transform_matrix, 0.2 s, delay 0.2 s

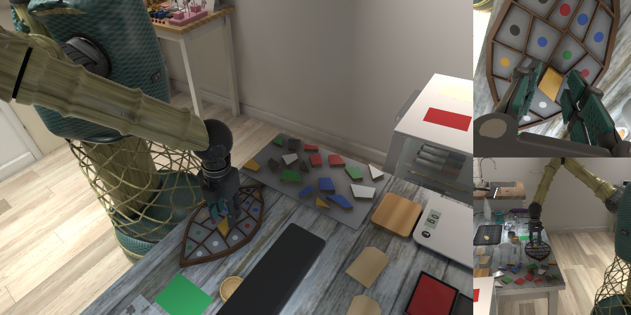R 604 -383 59, 0 0 -100, 99 -11 0, 37. Camera 867 -812 668, -34 68 -65, 93 36 -10
matrix: 0.115 0.993 -0.002 0.604 0.993 -0.115 0.000 -0.383 0.000 -0.002 -1.000 0.059; gripper: 0.037

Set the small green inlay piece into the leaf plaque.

matrix: 0.019 1.000 -0.002 0.612 1.000 -0.019 -0.001 -0.289 -0.001 -0.002 -1.000 0.064
